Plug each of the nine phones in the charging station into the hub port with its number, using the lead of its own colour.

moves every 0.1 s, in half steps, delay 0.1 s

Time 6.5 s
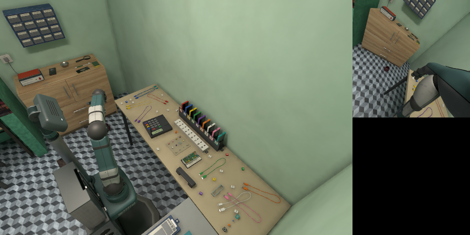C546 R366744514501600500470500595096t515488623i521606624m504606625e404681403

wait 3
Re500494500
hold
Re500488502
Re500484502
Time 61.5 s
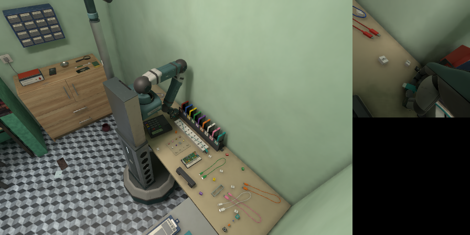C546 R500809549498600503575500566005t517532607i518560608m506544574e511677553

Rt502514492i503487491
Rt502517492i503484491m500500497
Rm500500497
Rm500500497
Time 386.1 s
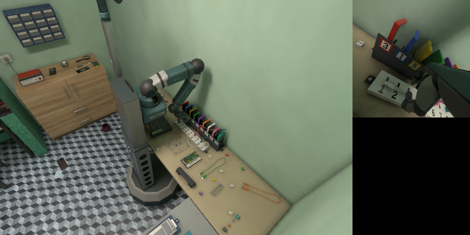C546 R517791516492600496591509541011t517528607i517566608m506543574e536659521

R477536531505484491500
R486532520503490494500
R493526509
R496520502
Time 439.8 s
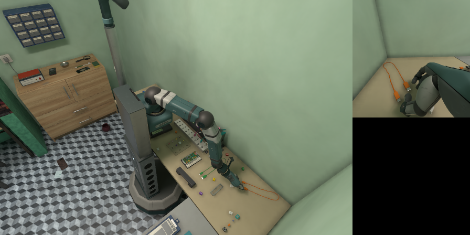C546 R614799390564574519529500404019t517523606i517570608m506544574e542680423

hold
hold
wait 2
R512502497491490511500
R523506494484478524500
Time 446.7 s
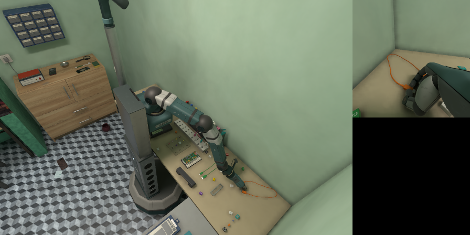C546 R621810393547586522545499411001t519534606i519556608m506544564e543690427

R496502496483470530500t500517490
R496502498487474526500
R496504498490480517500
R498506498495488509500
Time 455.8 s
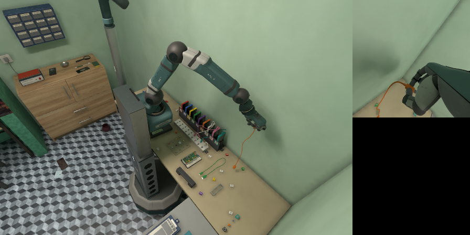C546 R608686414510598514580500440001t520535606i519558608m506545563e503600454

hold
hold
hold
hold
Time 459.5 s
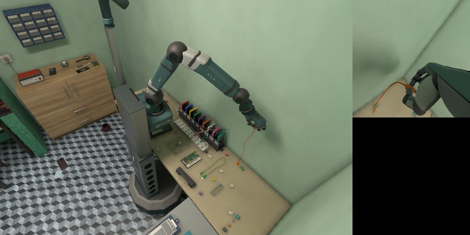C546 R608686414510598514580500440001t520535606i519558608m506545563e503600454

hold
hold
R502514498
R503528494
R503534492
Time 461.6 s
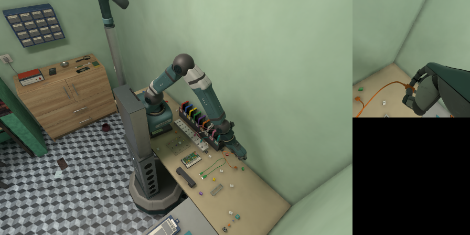C546 R588724391510599510569500428001t520535606i519558608m506545563e510608440

R450564443496508504500
R450564443496508502500
R450562443494508503500
R450562443496508504500
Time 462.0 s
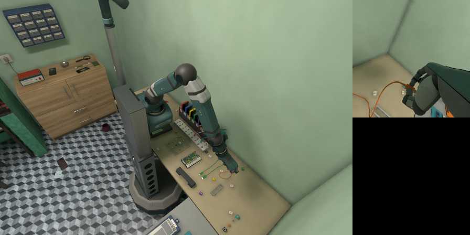C546 R576740378508600506564500423001t520535606i519558608m506545563e513616428

R450564443496508504500
R452566443496508504500
R452566445494506505500
R452568447494506505500
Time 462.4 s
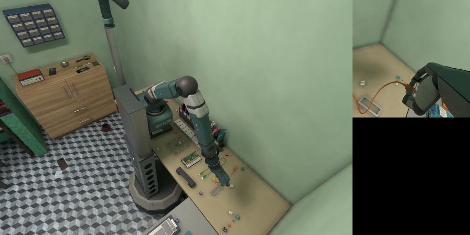C546 R566755366505600503560500420001t520535606i519558608m506545563e514625417

R452570449494506505500
R455570450496504504500
R455570450497504506500
R452570449496504504500
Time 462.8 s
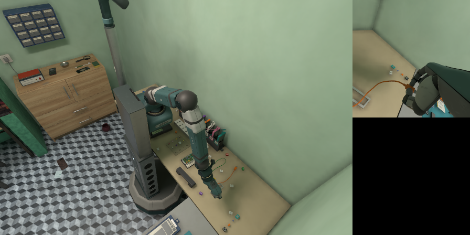C546 R557768356501600501557500418001t520535606i519558608m506545563e514635409

R454568448494506505500
R457564452496504504500
R459562456496504504500
R462558460496504504500
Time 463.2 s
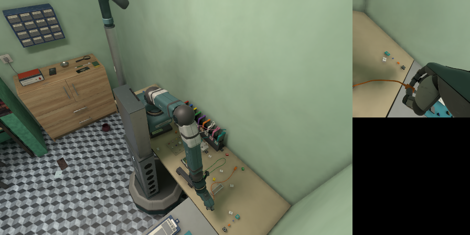C546 R546785345497600499554500416001t520535606i519558608m506545563e511651398

R464552464496502504500
R466550465496502504500
R468548465496502502500
R470548467496502502500
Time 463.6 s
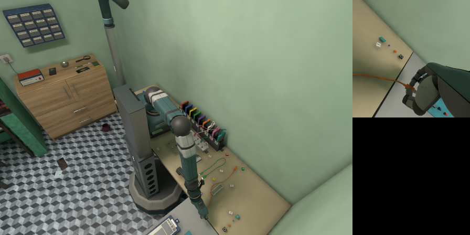C546 R539796337494600497553500415001t520535606i519558608m506545563e508663393

R473546471496502502500
R480542480498502502500
R489536489
R495532494
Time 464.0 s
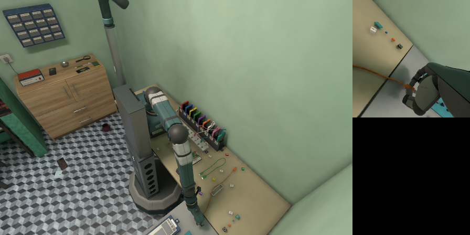C546 R535805332493600496552500414001t520535606i519558608m506545563e505671391

R498530498
R498518500
hold
hold
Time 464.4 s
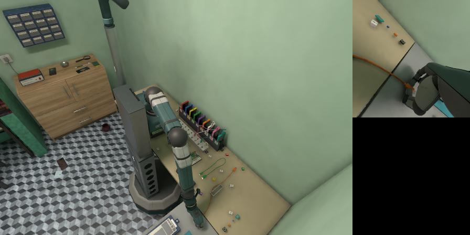C546 R535809332493600495552500414001t520535606i519558608m506545563e505677391

hold
Rt500508495i501492495
Rt500500501i500499500
Rt500498500i500502500
Rt500496500i500505500
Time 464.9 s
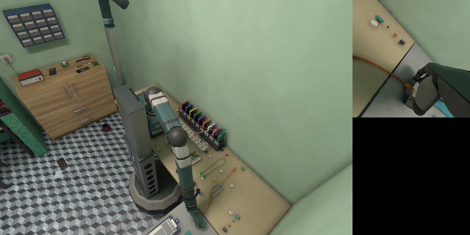C546 R535809332493600495552500414002t520535607i519558608m506545563e505677391

Rt499492501i499509500m500499503
R500500500t499492501m500500506
Rt498496500m500500506
Ri499501499m500500506
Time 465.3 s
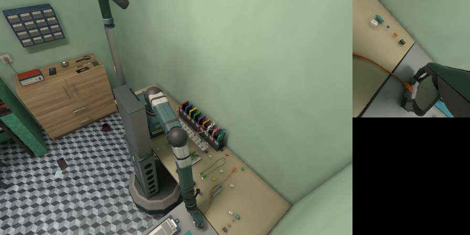C546 R535810332493600495552500414013t519527607i518567608m506544567e505677391

Rm500499505
Rm500499504
Rm500500503
hold
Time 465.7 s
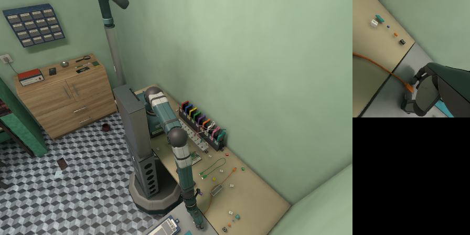C546 R535810332493600495552500414013t517527607i518567607m506543573e505677391

hold
hold
R500480500
R503464506
R520462522502500498500
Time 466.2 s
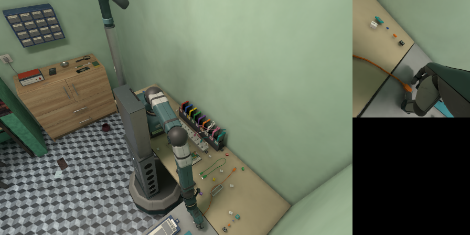C546 R535807332493600495552500414013t517527606i518567607m506544574e505675391

R539472544501498494500
R555484563503498492500
R566494576505498489500
R573498581505496487500
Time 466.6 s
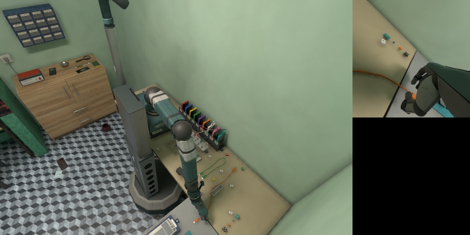C546 R544802343498600497553499415013t517527606i518567607m506544574e510668394

R575498585505496487500
R573498585507494489500
R573498583507494489500
R575498583507494489500
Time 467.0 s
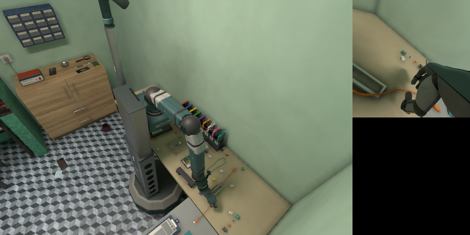C546 R560801361506600501556497417013t517527606i518567607m506544574e521665401

R575498585507494489500
R573498585509494489500
R575498585509496489500
R575498585509494489500
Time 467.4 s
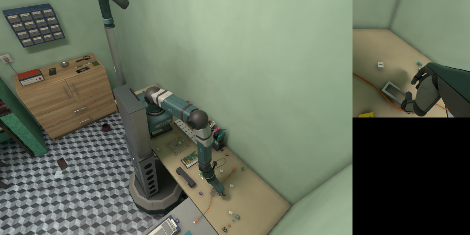C546 R578801381515598508559497419013t517527606i518567607m506544574e533665412

R573498585509494489500
R573498585511494491500
R573498585511494491500
R569498579509494491500
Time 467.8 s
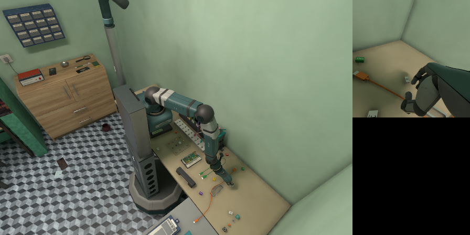C546 R593800396521597515562498422013t517527606i518567607m506544574e540666421

R562498570509496491500
R546498554507498493500
R530500537506498497500
R518500522
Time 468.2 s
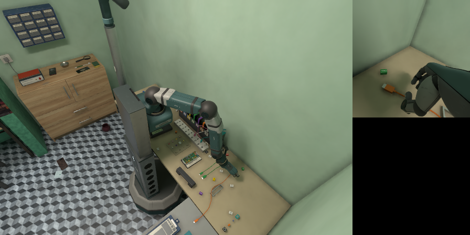C546 R604800409526594521564500423013t517527606i518567607m506544574e545668430

R509500511
R502498504500500498500
R500498502
hold
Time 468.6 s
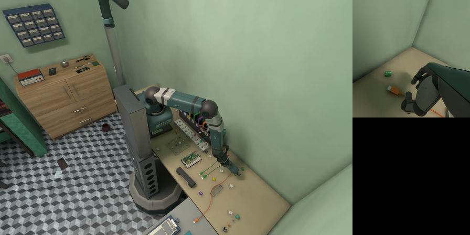C546 R606800412526594522564500424013t517527606i518567607m506544574e546668432

hold
hold
R514516517500496500500t500499500
R529530531500492500500
R530534533500492500500
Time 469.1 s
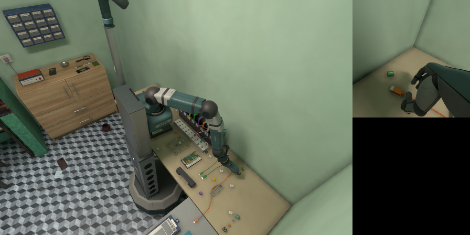C546 R608802414526594523566500425013t517527606i518567607m506544574e547669433

R523532526500494500500
R511528513
R505524506
hold
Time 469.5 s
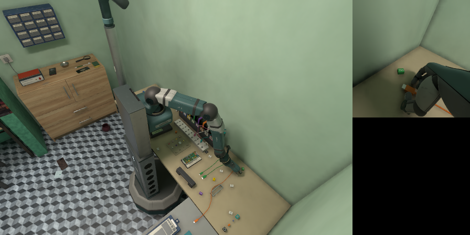C546 R612809418525594524569500427014t517526606i518567607m506544574e549677436

R500504500
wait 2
R500504500t500505500i500496501
R500508500
Ri500495500
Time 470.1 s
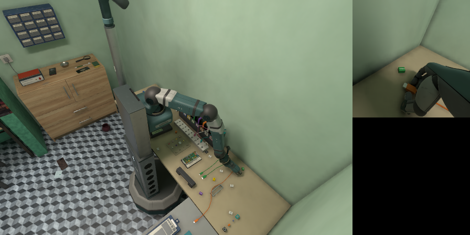C546 R613810418525594524569500427013t518527606i517566608m506544574e549679436

R498508500i501495500
Ri501495500
Rt499502500i500495500
Rt499501500i499500500
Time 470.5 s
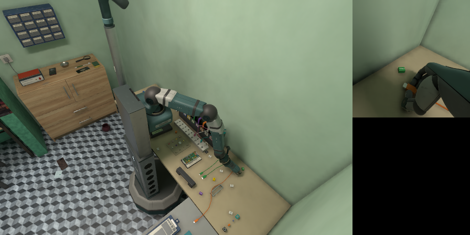C546 R613810418525594523569500427006t518531606i518560608m506544574e549680436

Rt500505498i501495497m500500499
Rt500512495i502489494m500500497
Rt501516492i503485491
Rm500500497
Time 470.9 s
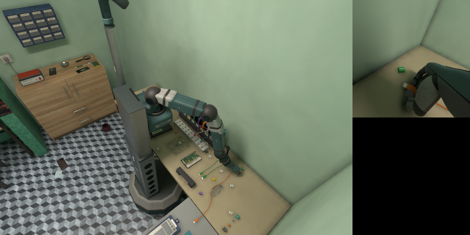C546 R613810418525594523569500427004t518532606i518559607m507544572e549680436

Rt501517491i503483490m500500497
Rm500500497
Rm500500497
hold
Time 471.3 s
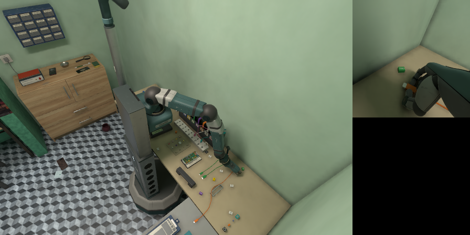C546 R612810418525594523569500427004t519533606i520559608m507544568e549680436

Ri502483490m500500497
hold
R500506502502502500500m500500497
R500506500507510493500
R502506500514520484500
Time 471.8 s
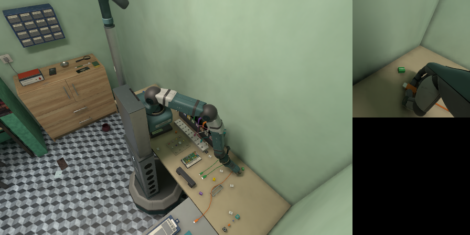C546 R613810418526594524568500427004t519533606i518559608m507544565e549680436

R502506498518526478500m500501498
R504506498519528474500
R504506498519526472500
R504506500519524470500
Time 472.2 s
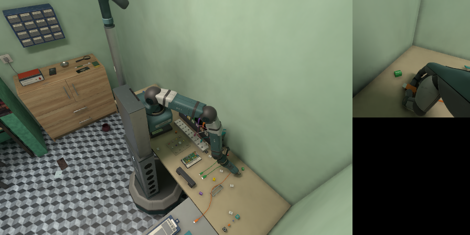C546 R614810418547584528553499415004t519533607i518559608m507545563e548685436

R506506499519522466500
R506504499517520466500
R506500499513514474500
R504494500510508483500
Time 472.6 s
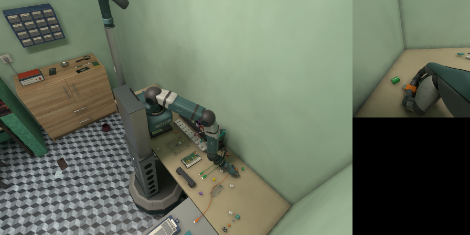C546 R616810417567569528540499408004t519533607i518559608m507545562e547691436

R504484500505504489500
R500478500t500513493i503486492
R500484500t499509495i502490495m500500499
Rt499507496i501491496
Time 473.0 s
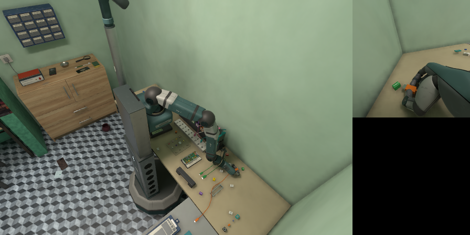C546 R617806417574562528536500407004t519533607i518559608m507545562e547691436

Ri502491495
Rm500500501
hold
hold
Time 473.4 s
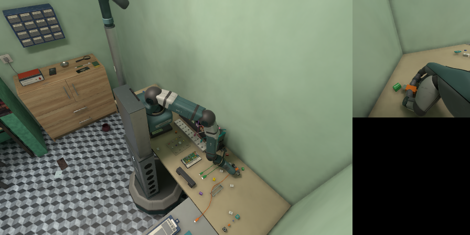C546 R617806417574561528536500407004t518533606i518559608m507545562e548690436

hold
hold
hold
R498492500500500502500t501508495i502490494
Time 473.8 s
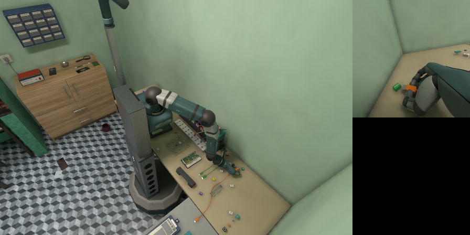C546 R617806417574561528536500407004t518533606i519559608m507545563e548690436

R498482498t501510495i502488493
R493474493498500504500
R489468489498500504500
R484452486497500506500
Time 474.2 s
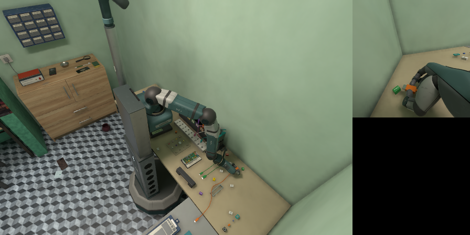C546 R615802416572563528536500407004t518533606i519559608m507545563e548686435

R482438482497500508500
R473424473495502511500t501512493i502487492
R464414466495502513500t502514492i503485491
R457404458495504513500t502517490i504483489
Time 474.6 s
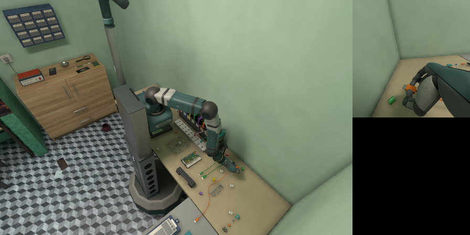C546 R610787411568569525535499406004t518533606i518559608m507545563e547670432

R453398453495504515500t502519489i505481487
R450392447495506515500t502521487i505479485
R446388441495506515500t502523485i506477483
R441390436495508515500
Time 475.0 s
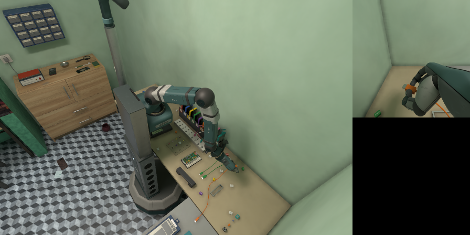C546 R599765400562576520531500405004t519533607i518559608m507545563e538645428

R438392430495508515500
R438394426495508515500t501524484
R438396422497510514500
R437398420497510514500
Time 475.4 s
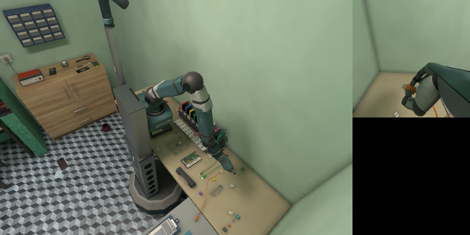C546 R585742385554583513525499403004t520533607i518559608m507545563e521622428

R439400418497510512500
R443400419497510512500
R448400425499510510500
R453398433499508510500
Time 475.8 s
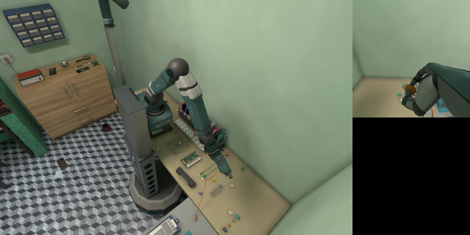C546 R573720368547588508517500402004t520533607i518559608m507545563e504608432

R458400442497504510500
R466400459497502510500t501522485i505479485
R476400478499498508500t500520487i504481487
R484402500499496508500t499516490i503484490m500501498
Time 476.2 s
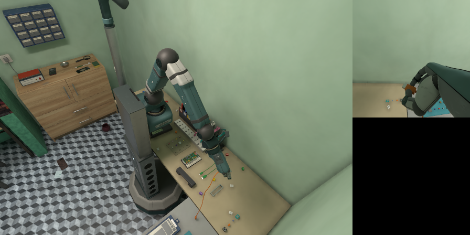C546 R564698358541591506515500401004t520533607i518559608m507545563e493601438

R488408519499492508500t499512493i503488493
R495414545499488506500t499511493i502489493m500500499
R501420568499484506500
R505432588501480508500t501512493i499488492m500499501
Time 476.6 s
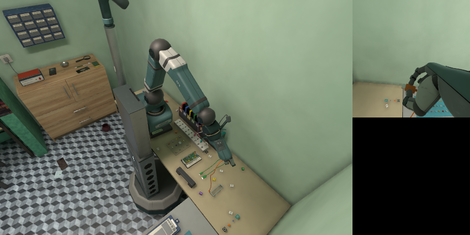C546 R562679365536593507522499402004t518533606i522559608m507546561e485595449

R509444606501478508500t501514492i500485491
R510454618503476508500t502516490i500483489m500500501
R511460628503472510500t502519488i499481487
R510470638505470510500t503521487i503479485
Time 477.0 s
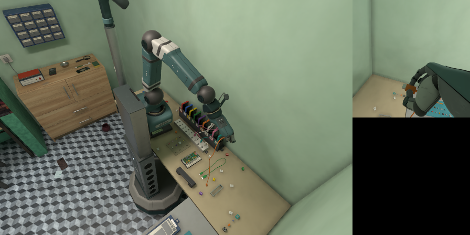C546 R563667387529595513538502407004t518533607i519559609m507545562e474592464

R511478644505466512500t503523484i505477483
R509484646508464515500
R509488646508464515500
R509490644508462517500
